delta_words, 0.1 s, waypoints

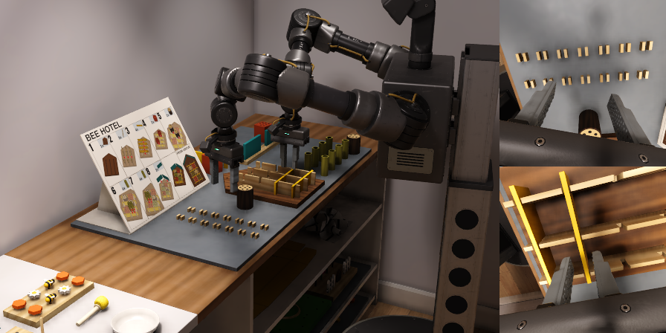R 126 837 2159, 0 100 0, -89 0 46, 26. L -68 797 1903, 0 100 0, -69 0 73, 68. Base. Camera 1681, 0 36 93, 100 0 0

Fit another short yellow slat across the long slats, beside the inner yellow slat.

R near 2 cw 1 L near 3 tipaway 0 open 1 B500500588
